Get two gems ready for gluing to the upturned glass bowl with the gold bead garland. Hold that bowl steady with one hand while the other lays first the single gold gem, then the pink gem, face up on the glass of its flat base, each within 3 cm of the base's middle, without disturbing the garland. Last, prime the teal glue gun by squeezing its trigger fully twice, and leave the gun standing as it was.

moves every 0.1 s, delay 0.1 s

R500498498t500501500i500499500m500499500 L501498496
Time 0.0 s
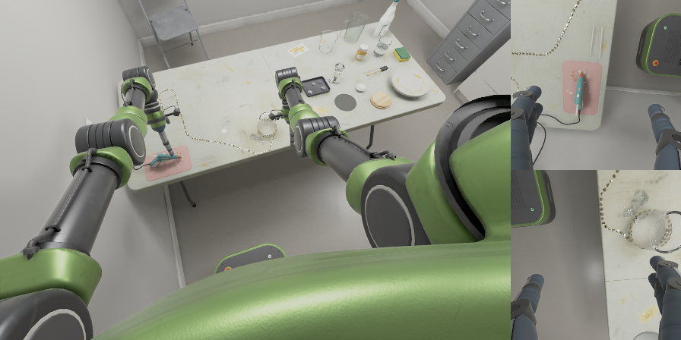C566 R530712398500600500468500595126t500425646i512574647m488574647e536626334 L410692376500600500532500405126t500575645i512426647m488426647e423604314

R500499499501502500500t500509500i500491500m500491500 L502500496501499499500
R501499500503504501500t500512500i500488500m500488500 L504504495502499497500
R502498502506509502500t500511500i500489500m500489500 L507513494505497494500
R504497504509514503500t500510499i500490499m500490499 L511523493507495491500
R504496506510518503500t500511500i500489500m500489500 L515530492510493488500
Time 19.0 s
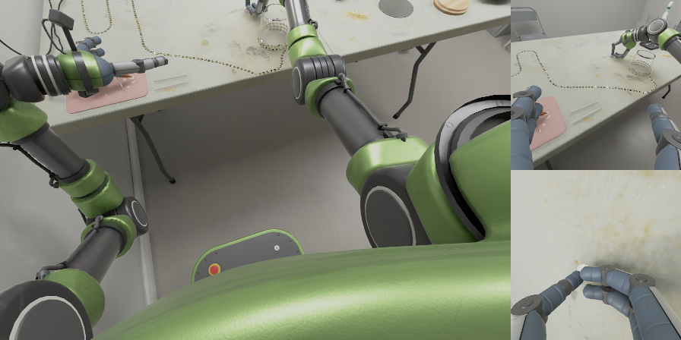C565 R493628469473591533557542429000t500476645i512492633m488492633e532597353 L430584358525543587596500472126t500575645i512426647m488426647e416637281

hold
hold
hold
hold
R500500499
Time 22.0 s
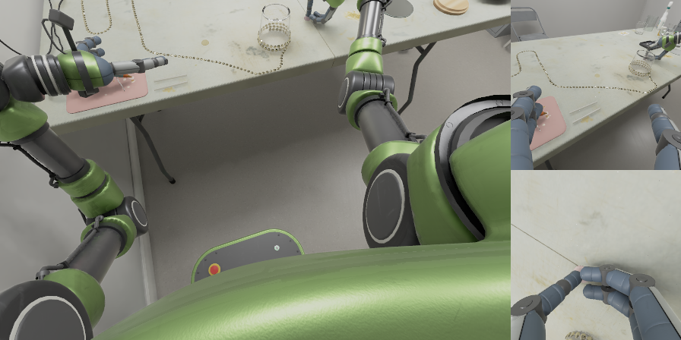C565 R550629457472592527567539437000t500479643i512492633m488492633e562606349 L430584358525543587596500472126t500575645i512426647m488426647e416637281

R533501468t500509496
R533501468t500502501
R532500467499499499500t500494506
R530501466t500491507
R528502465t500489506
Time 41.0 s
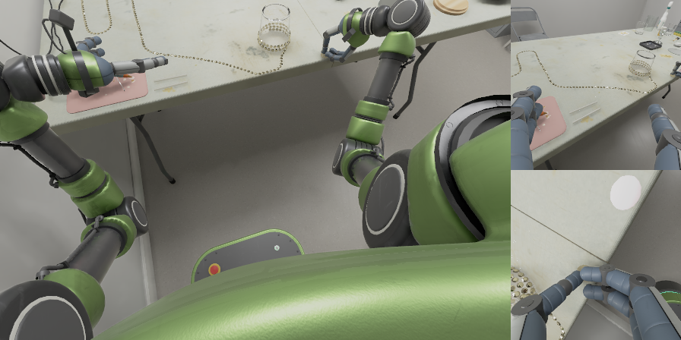C565 R556629413471592525569538439000t500476646i512492633m488492633e563635323 L430584358525543587596500472126t500575645i512426647m488426647e416637281

Rt500500501
Rt500500499
hold
R499499500t500501498 L500498499
R499494499t500501498e500493502 L500493499e500494500
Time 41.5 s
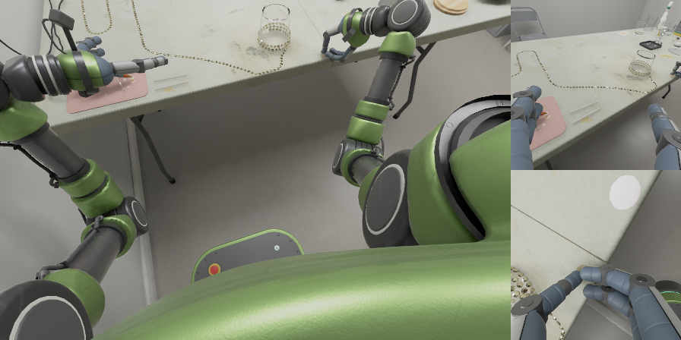C565 R556629413471592525569538439000t500475646i512492633m488492633e563635323 L430584358525543587596500472126t500575645i512426647m488426647e416637281

R499486499t500502498e500485502 L500485499e500486500
R500477499e500477502 L500477499e500478500
R500469499t500500501e500472503 L499470499e499472502
R500467499t500499502e501470504 L499467499e498470503
R500467499e500470504 L499467499e498470503
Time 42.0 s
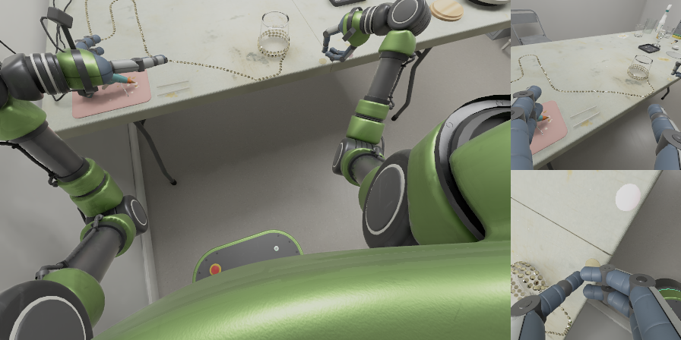C566 R563627408472593525569538438000t500477645i512492633m488492633e569634318 L436582354526543587596500471126t500575645i512426647m488426647e421636278

R499469499e500471502 L500470499e499472501
R499471499e500471502 L500472499e500473500
R499472499e500472501 L500473498e500473499
R500473499e500472501 L500473498e500473499
R500473499e500472501 L500473498e500474499
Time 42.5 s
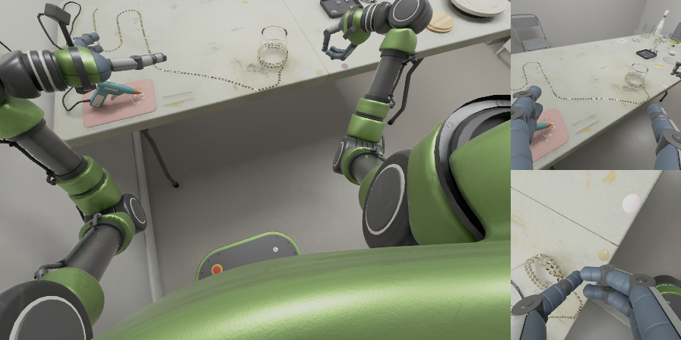C566 R559624407472593525569538438000t500476646i512492633m488492633e567631317 L434579352525543587596500472126t500575645i512426647m488426647e419633276

R500472499e500472501 L500472499e500473500
R500472499e500472501 L500472499e500473500
R500472499e500472501 L499472499e500473500
R500473499e500472501 L499473499e500474499
R499475499e499473500 L499476499e501475497
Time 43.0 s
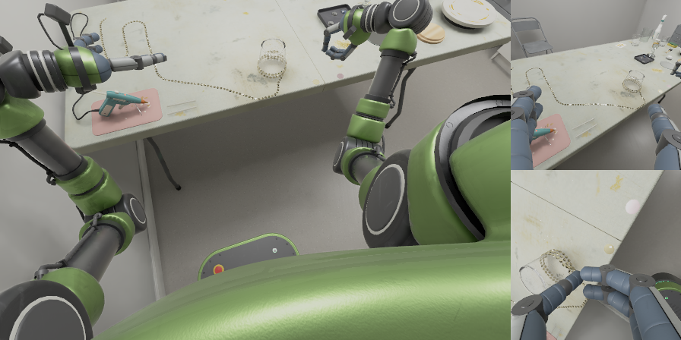C566 R560625407471593525570538439000t500476646i512492633m488492633e568634317 L434580351525543587596500473126t500575645i512426647m488426647e420635275

R499480499e499476498 L500481499e503479494
R499487499e499484498 L500488499e502486495
hold
hold
hold
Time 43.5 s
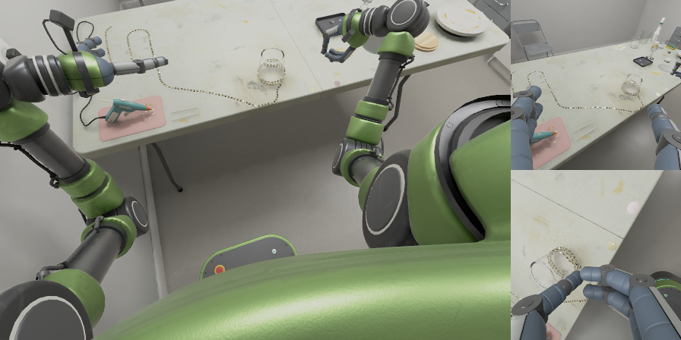C566 R559630407472593525568538437000t500476646i512492633m488492633e565636316 L432585353526543586596500471126t500575645i512426647m488426647e417638276

hold
hold
R500499498501498497500 L503501500t500498500i500502500m500502500
R499501498503497494500 L508505503t500496501i500503501m500503501
R499504497506494490500 L517511508501500499500t500484505i500512504m500512504
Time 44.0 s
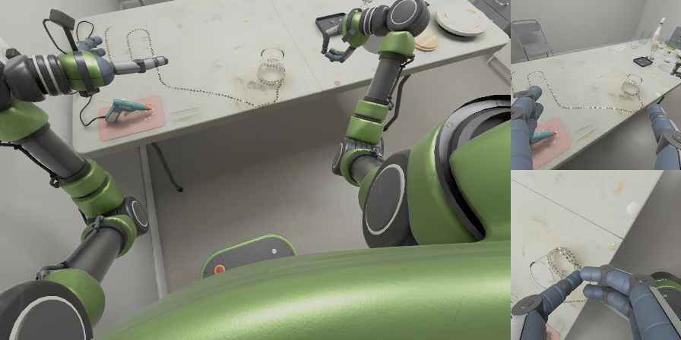C566 R559630407474593526570537439000t500476646i512492633m488492633e564636316 L433585354526543587596500471126t500573646i512428647m488428647e418638276

R498506496508493486500 L525517513t500496501i500502501m500502501
R498507495510491483500 L533523518502501499500t500487504i500511503m500511503
R498507495510490482500 L539527521t500505497i500497498m500497498
R498507496510489481500 L542530523502500500500t500497500i500502500m500502500
R498508496509489481500 L543531524502500500500t500484502i500511502m500511502
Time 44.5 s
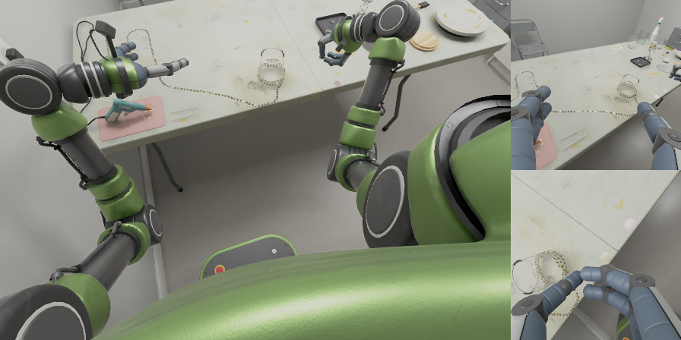C566 R558633406492593536584526453000t500476646i512492633m488492633e560639312 L446595362527541587595500470114t500565648i512434649m488434649e428643272

R498508496509489481500 L543531524t500501499i500499499m500499499
R497508495509489482500 L543531524502500499500t500494500i500505500m500505500
R498508495509488482500 L543531524t500514496i500491497m500491497
R498508495509487482500 L543531524502500499500
R498509496508487482500 L543530523i500493498m500493498
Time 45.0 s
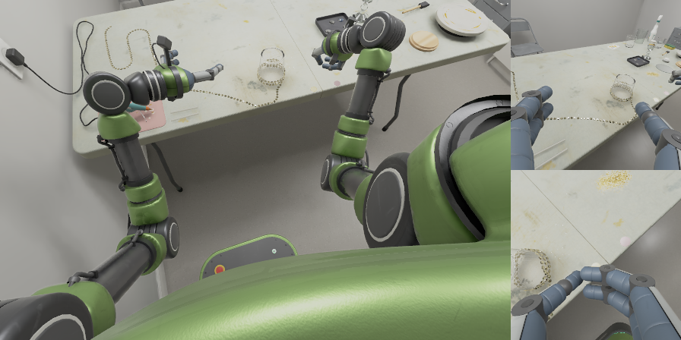C566 R558637404509588547595507470000t500476646i512492633m488492633e556643307 L465608372527539588595500470114t500566647i512434648m488434648e438647267

R498509496508487482500 L544531523502500499500
R498509496507487482500 L543531523
R498508495507486482500 L543531524502500499500
R498508495507486482500 L543530524
R498509495507485483500 L543530524502501500500
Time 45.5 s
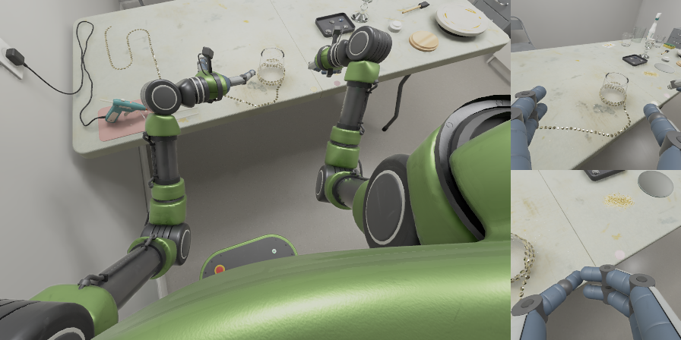C566 R558640403519579558598486487000t500476646i512492633m488492633e553646302 L481620382528537589596500470121t500569646i512431647m488431647e443647266

R499509496506485483500 L543530523502501500500
R499508496506485483500 L542531524
R499508496505484483500 L541530525502500499500
R499509495505484483500 L538530528
R499509496505484483500 L532530532
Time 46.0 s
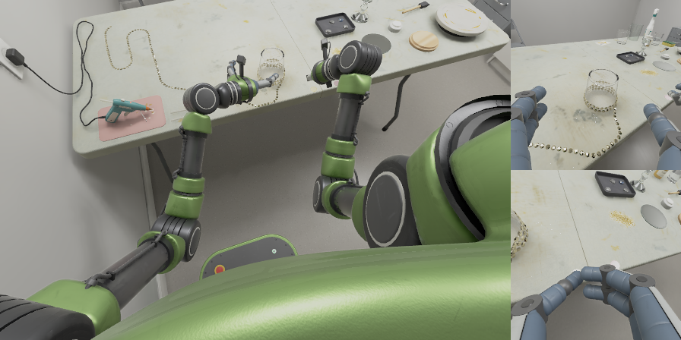C566 R558645402524567570591460508000t500476646i512492633m488492633e551649294 L501634393528535589595500470121t500569646i512431647m488431647e450645270

R499509496505484484500 L526528536
R500508496504483484500 L518526537
R500508496504483484500 L513522534
R501508496503483484500 L509517527
R501508496503482485500 L506511518
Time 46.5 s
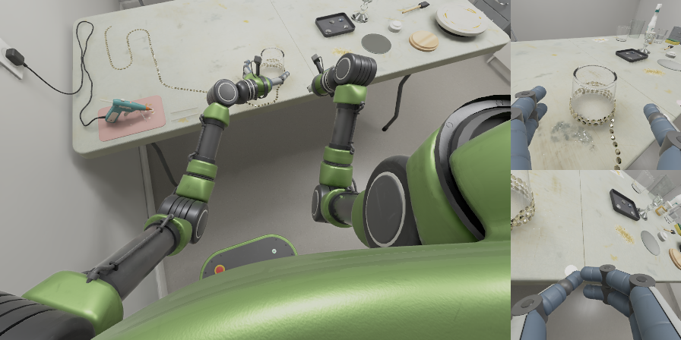C566 R558648401520558579575439525000t500476646i512492633m488492633e550651289 L509645408528534590595500470121t500569646i512431647m488431647e455638280

R501508496502482485500 L503505509
R501509496502482485500
R501508496502482485500
R501508496502481486500
R501508497501481486500 L499499499
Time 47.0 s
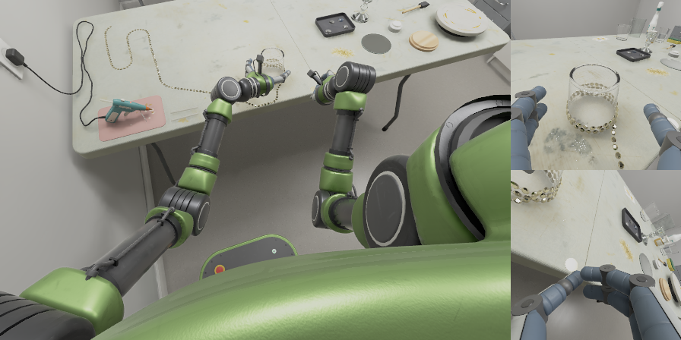C566 R558652400510552585552425540000t500476646i512492633m488492633e550652285 L510647411529534590595500470121t500569646i512431647m488431647e455636283

R501509497501481486500
R501509497500481486500
R501508496500481487500
R501507497500480487500
R502507497500480487500
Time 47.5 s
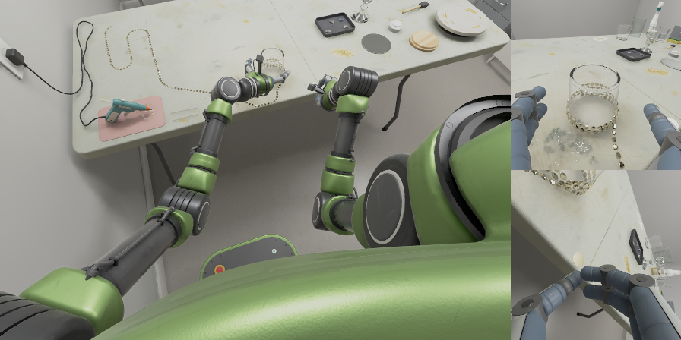C566 R558656399497551586527417550000t500476646i512492633m488492633e550652285 L510647411529534590595500470121t500569646i512431647m488431647e455636283

R502508497499480487500
R501508497498480488500
R501507497498480488500
R501506498498481489500
R501506498498484491500
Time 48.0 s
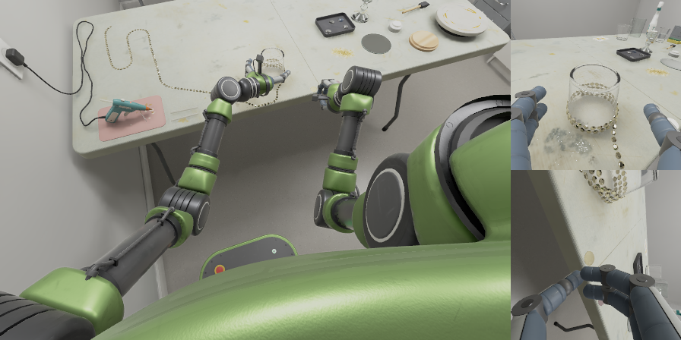C566 R559660398480555581493417555000t500476646i512492633m488492633e552652287 L510647411529534590595500470121t500569646i512431647m488431647e455636283

R501504498499488493500
hold
R500500498500497498500
hold
hold
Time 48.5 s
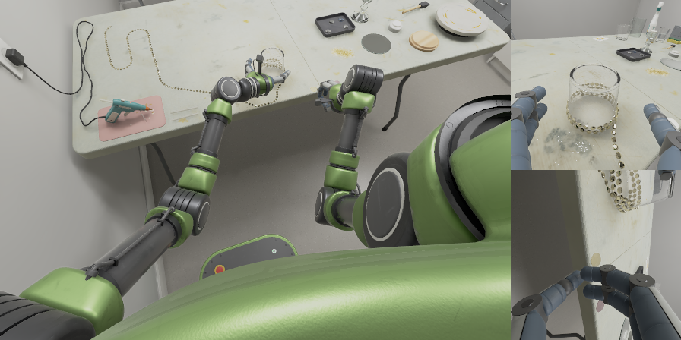C566 R559661398475557578482418554000t500476646i512492633m488492633e552651288 L510647411529534590595500470121t500569646i512431647m488431647e455636283

hold
Rt500478500i500515510m500515510
Rt500465501
Rt500466500i500514509m500514509
Rt500479499i500510506m500510506
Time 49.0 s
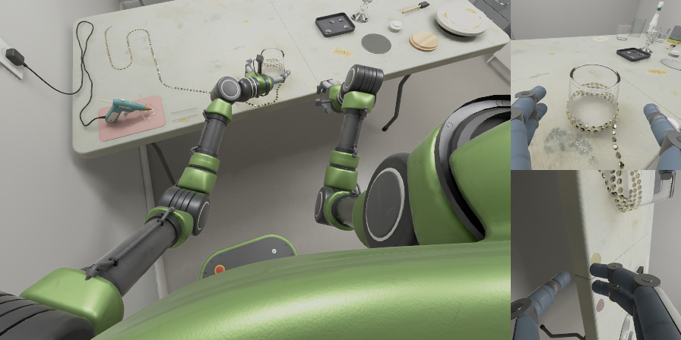C566 R559661398475557578482418554041t500447647i512505643m488505643e552651288 L510647411529534590595500470121t500569646i512431647m488431647e455636283

hold
Rt500497499
hold
hold
hold
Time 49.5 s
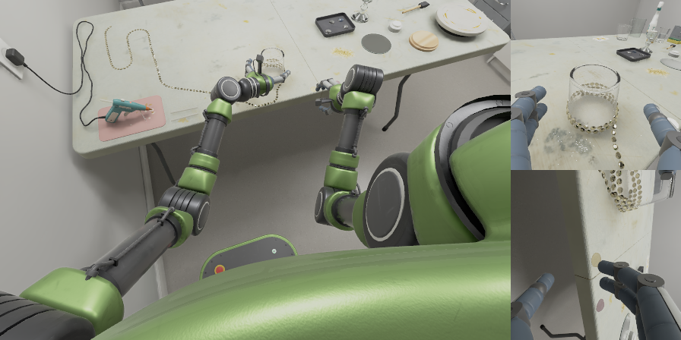C566 R559661398475557578482418554056t500438646i512511646m488511646e552651288 L510647411529534590595500470121t500569646i512431647m488431647e455636283

L501501503t500499500i500501500m500501500
L502503508t500493502i500505502m500505502
L505506517t500498500i500501500m500501500
L507508525t500493501i500506501m500506501
L508510530t500501500i500499500m500499500
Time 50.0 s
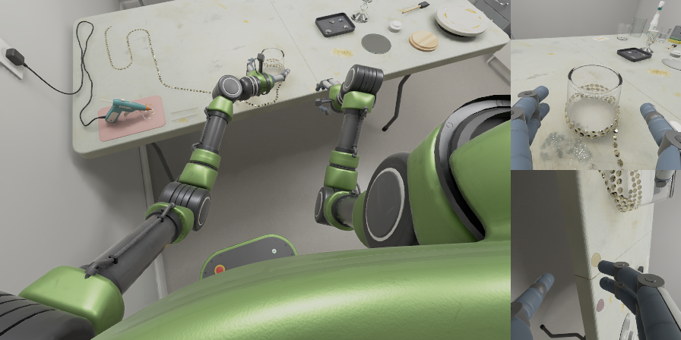C566 R559661398475557578482418554056t500438646i512511646m488511646e552651288 L511648414529534590595500470115t500566647i512434648m488434648e456634285

L508510530t500504499i500498499m500498499
L506508525
R499499499 L504505517t500503499
L502502509
hold
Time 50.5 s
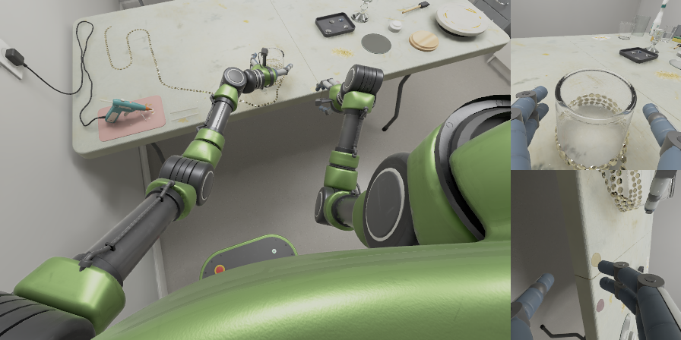C566 R559661398475557578482418554056t500438646i512511646m488511646e552651287 L514652425529534590595500470118t500568646i512433647m488433647e459623297

hold
hold
hold
hold
hold
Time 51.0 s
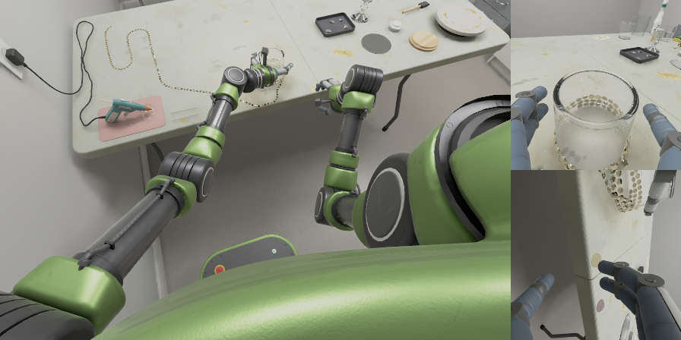C566 R559661398475557578482418554056t500438646i512511646m488511646e552651288 L514653426529534590595500470119t500569646i512433647m488433647e460621298

hold
L499498498
hold
hold
hold
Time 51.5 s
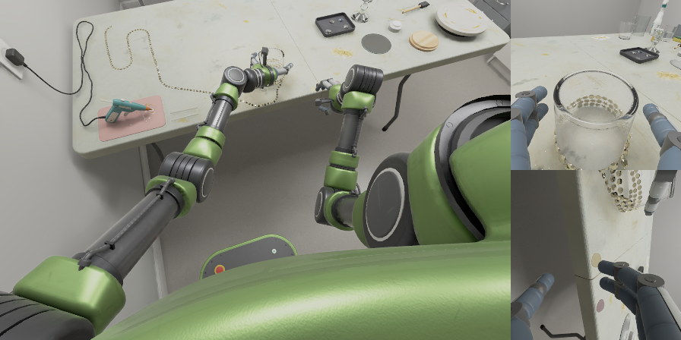C566 R559661398475557578482418554056t500438646i512511646m488511646e552651288 L514652426529534590595500470119t500569646i512433647m488433647e460621298

Lt500496500i500504500m500504500
hold
Lt500496500i500504500m500504500
Lt500496500i500504500m500504500
Lt500496500i500504500m500504500
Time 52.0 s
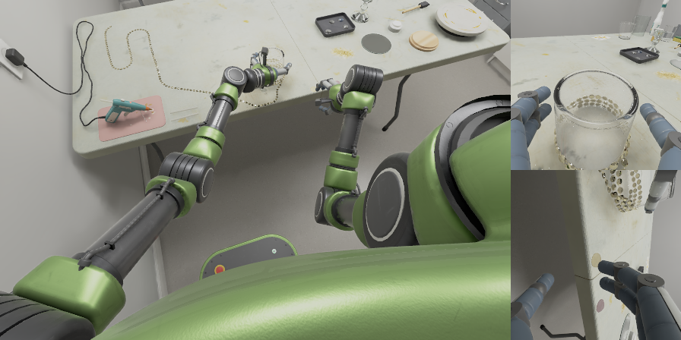C566 R559661398475557578482418554056t500438646i512511646m488511646e552651288 L514652426529534590595500470109t500564646i512438647m488438647e460621298

Lt500496500i500504500m500504500
Lt500496500i500504500m500504500
Lt500496500i500504500m500504500
Lt500496500i500504500m500504500
Lt500496500i500504500m500504500
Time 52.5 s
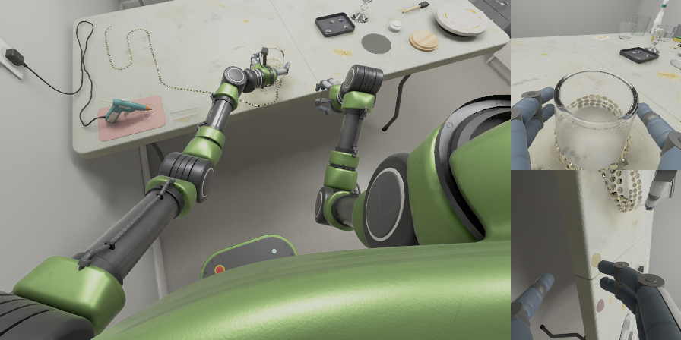C566 R559661398475557578482418554056t500438646i512511646m488511646e552651288 L514652426529534590595500470096t500557646i512444647m488444647e460621298

Lt500496500i500504500m500504500
Lt500496500i500504500m500504500
Lt500496500i500504500m500499500
Lt500496500i500505500
Lt500501500
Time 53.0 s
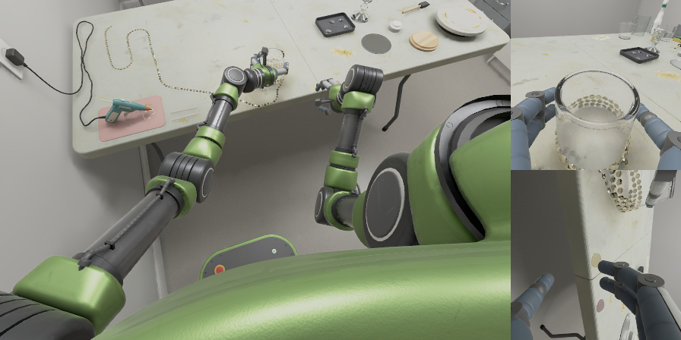C566 R559661398475557578482418554056t500438646i512511646m488511646e552651288 L514652426529534590595500470089t500553646i512448647m488445647e460621298

Lt500499500i500501500m500502500
Lt500495500i500504500m500506500
Lt500490500i500506500m500508500
Li500507500
Lt500490500i500508500m500508500
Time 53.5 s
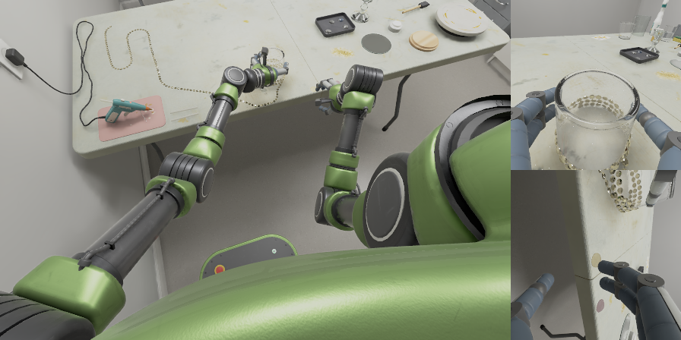C566 R559661398475557578482418554056t500438646i512511646m488511646e552651288 L514652426529534590595500470087t500552646i512449646m488447646e460621298

hold
hold
hold
hold
hold
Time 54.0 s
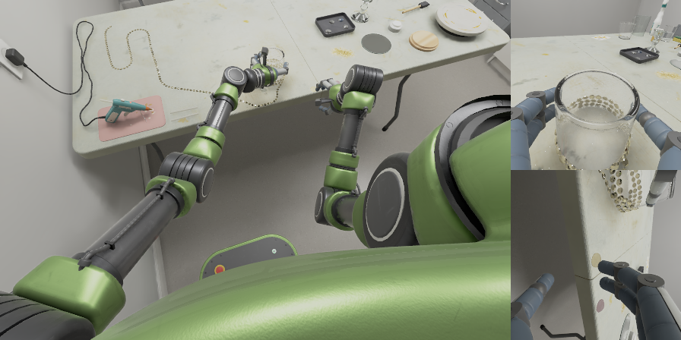C566 R559661398475557578482418554056t500438646i512511646m488511646e552651288 L514652426529534590595500470086t500552645i512450646m488447646e460621298

hold
hold
hold
hold
hold
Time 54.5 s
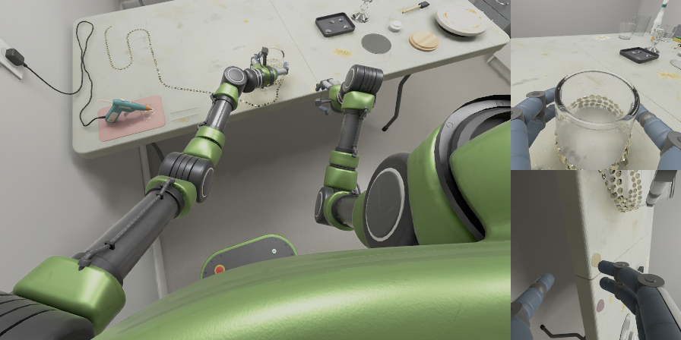C566 R559661398475557578482418554056t500438646i512511646m488511646e552651288 L514652426529534590595500470086t500552645i512450646m488447646e460621298

hold
R498501504
R496504509
R493508516
R492511520
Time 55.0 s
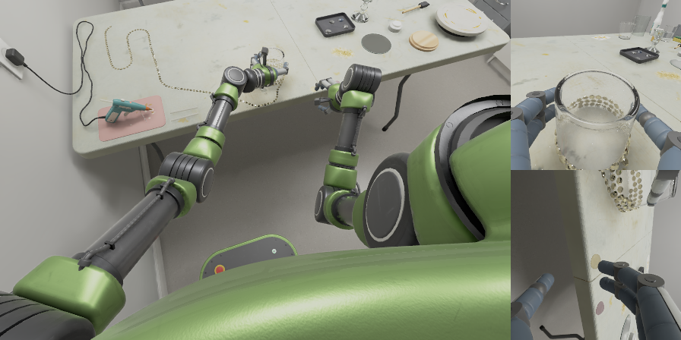C566 R558663401475557578482418554056t500438646i512511646m488511646e552651289 L514652426529534590595500470086t500552645i512450646m488447646e460621298

R493511519
R494510514
hold
R498502503
hold
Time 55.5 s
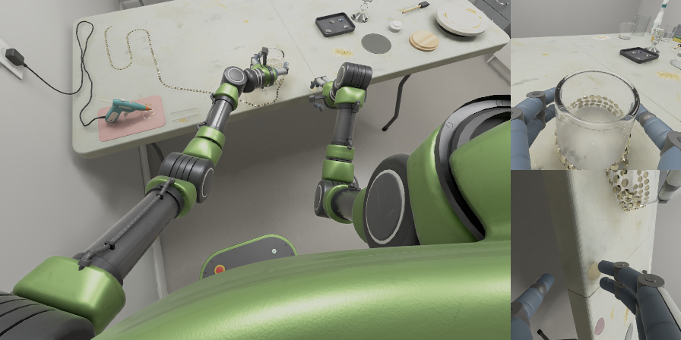C566 R556666406475557578482418554056t500438646i512511646m488511646e552650292 L514652426529534590595500470086t500552645i512450646m488447646e460621298

hold
hold
hold
hold
hold
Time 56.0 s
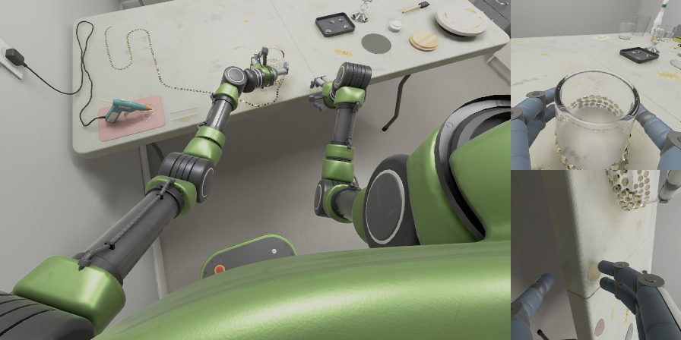C566 R556667407475557578482418554056t500438646i512511646m488511646e552650293 L514652426529534590595500470086t500552645i512450646m488447646e460621298

hold
hold
R500501499
R500502499
R500504499
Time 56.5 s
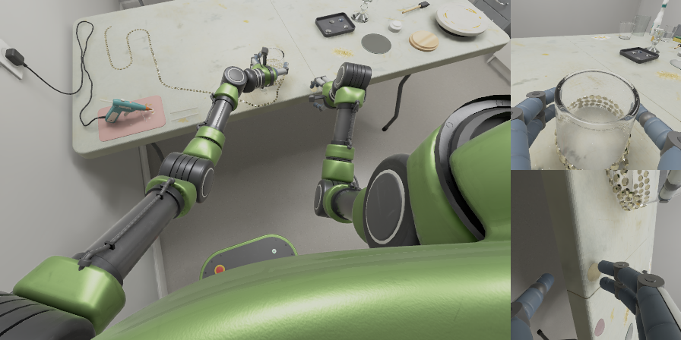C566 R556667407475557578482418554056t500438646i512511646m488511646e552650292 L514652426529534590595500470086t500552645i512450646m488447646e460621298

R499504499
R499504499
hold
Ri500499500
R500498499i500497500m500498500
